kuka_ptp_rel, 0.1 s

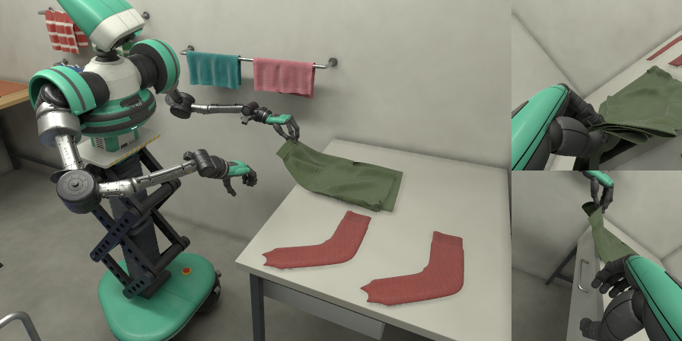R joints 52 34 -62 97 80 -47 -32, 470 35 292, 7 25 -97, 23 94 26, 45, tips 15 17 124, 21 77 125, 4 77 125, -13 77 122, -28 79 109. L joints -16 35 18 111 44 -25 -4, 505 408 307, 59 -2 -81, -81 -1 -59, 0, tips 16 -40 125, 23 -55 127, 1 -51 125, -13 -47 122, -28 -49 109. Torso joints 292. Base. Camera 1039 -886 976, -42 76 -50, 89 46 -4

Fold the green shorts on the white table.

R: GRIP(44.9)
L: PTP_REL {A1 -0.02, A2 0.64, A3 1.03, A4 1.27, A5 -0.04, A6 -2.98, A7 1.15}
